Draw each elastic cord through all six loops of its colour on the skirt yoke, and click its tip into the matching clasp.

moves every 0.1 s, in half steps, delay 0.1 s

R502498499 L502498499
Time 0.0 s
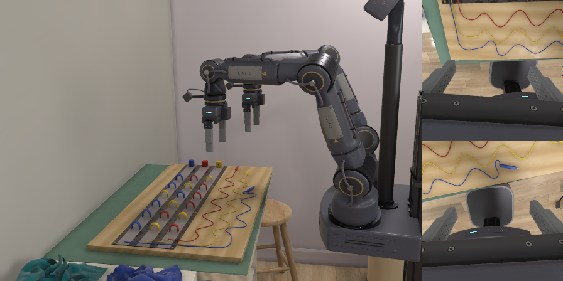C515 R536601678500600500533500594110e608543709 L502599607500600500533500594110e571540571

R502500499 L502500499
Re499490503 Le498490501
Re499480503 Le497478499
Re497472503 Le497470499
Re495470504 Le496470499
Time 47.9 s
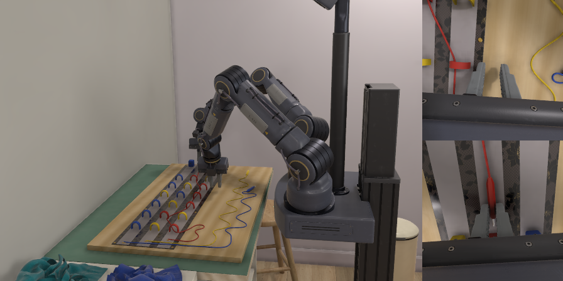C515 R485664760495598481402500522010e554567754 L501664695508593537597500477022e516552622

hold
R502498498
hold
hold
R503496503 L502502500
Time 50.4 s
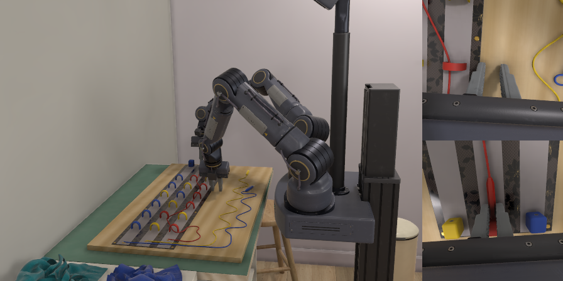C515 R487664767495598481403500522010e556569756 L502667695508592538597501477021e515554623

R501496494 L501506496
hold
hold
R502498498500500500515 L502500498
R502498500 L502494498
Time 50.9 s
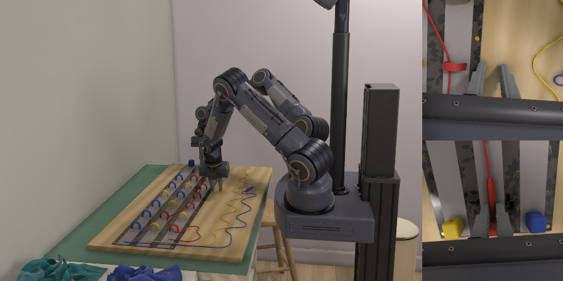C515 R487664767495598481403500522010e556569756 L502667695508593537597501477021e515554624

L500492498
hold
hold
hold
hold
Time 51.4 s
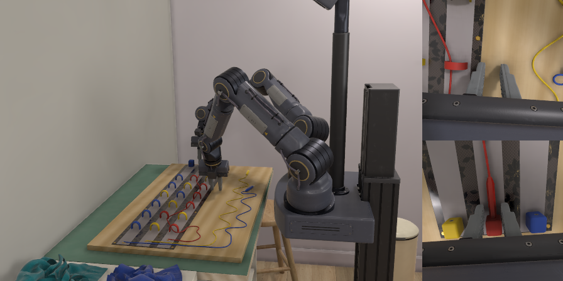C515 R487664767495598481403500522025e556569756 L501666695508593537597500478022e515553623

hold
R501474496 L500484492
R506452490 L499468484
R535446480 L495460466
R565460472498500500500 L491464449
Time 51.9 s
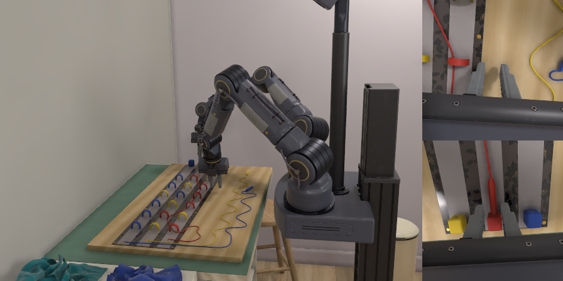C515 R488658766495598481403499522025e557566755 L501662693508593537597501478022e516551621

R587480467496500501500 L489476437
R597496465496500501500 L487486431
R603504464496500501500 L484494428
R603504464496500501500 L484494428
